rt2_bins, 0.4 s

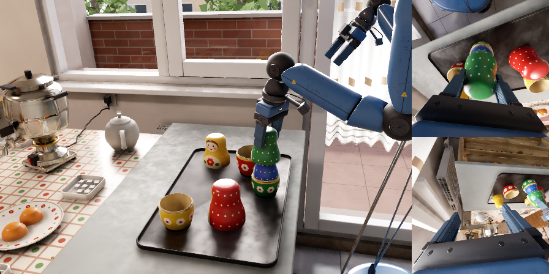R 408 -223 330, 47 39 -79, -64 77 0, 94. L 404 234 191, 18 -2 -98, 10 100 0, 63. Base. Camera -122 1113 676, 59 -69 -42, -77 -63 -5

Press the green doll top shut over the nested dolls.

0 128 128 128 128 128 128 0 128 128 91 128 128 128 110 128 128 128
